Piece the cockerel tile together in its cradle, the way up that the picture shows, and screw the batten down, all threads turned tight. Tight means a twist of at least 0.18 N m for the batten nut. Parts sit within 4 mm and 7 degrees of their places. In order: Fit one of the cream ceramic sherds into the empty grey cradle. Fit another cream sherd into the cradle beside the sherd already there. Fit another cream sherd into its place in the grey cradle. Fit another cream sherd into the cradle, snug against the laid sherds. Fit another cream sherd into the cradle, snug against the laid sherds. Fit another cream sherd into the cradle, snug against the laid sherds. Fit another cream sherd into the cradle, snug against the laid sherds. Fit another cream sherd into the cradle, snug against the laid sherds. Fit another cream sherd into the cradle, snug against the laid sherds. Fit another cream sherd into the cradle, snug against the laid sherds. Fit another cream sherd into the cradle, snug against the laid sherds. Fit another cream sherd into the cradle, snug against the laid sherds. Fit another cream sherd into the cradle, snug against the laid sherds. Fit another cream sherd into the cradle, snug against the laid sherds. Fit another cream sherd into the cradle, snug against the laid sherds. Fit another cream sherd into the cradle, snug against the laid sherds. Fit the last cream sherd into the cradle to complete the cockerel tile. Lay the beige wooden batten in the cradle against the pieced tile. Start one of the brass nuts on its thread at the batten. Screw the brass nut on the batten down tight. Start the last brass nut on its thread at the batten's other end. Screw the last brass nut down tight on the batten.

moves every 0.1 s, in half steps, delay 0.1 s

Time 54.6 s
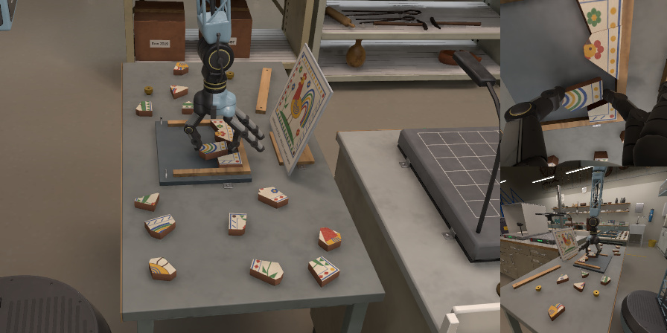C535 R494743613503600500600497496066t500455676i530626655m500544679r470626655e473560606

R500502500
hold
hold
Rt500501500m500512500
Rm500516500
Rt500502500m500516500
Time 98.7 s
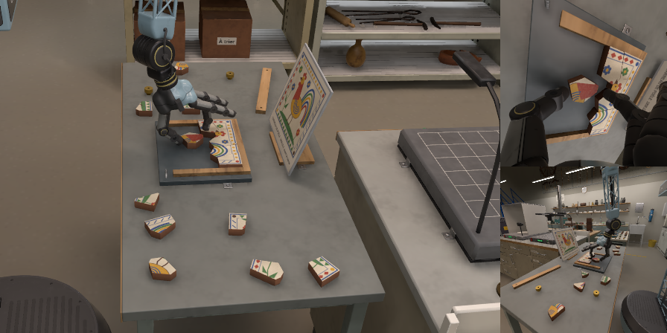C535 R476740624533593514586464536062t500462676i530626655m500547678r470626655e453561635

R517500504
R523500507
R527500509t500500499
R530500509t500499499
R529500508
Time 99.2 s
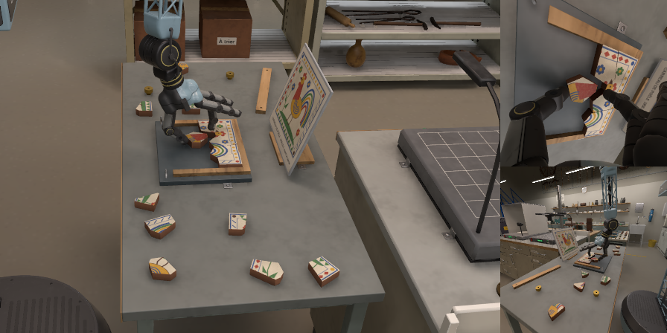C535 R481740625533593514586464536062t500461676i530626655m500547678r470626655e455561633

R520500506
R512498504
R506498501t500501500
Rt500502500
R500500500t500501500
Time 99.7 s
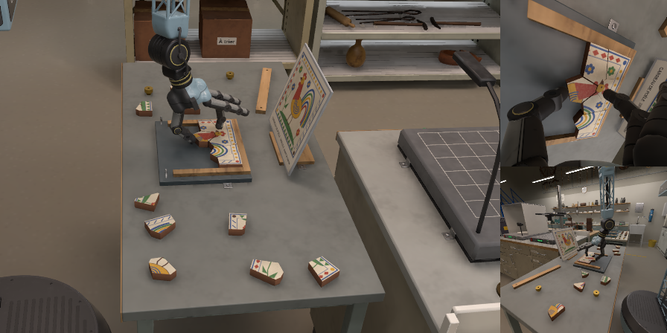C535 R485740627533593514586464536063t500460675i530626655m500547678r470626655e456560631

hold
R500500500
hold
hold
R493488497t500498500i500499501m500496500r500498502
R488474500m500495500
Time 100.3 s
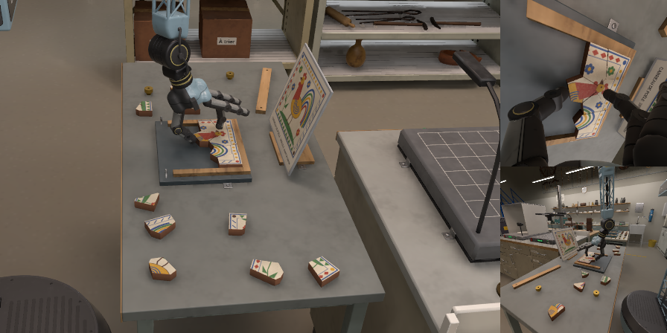C535 R485740627533593514586464536062t500461675i530626655m500547678r470626655e456560632

R485464529497506509500m500495500
R482462561491512520500i500499501m500495500
R481468596492518524500t500502500i500499501
R476480618492522522500t500507499i500494505m500489498r500495504
R476490625495522515500t500500501i500500501m500499500r500500499
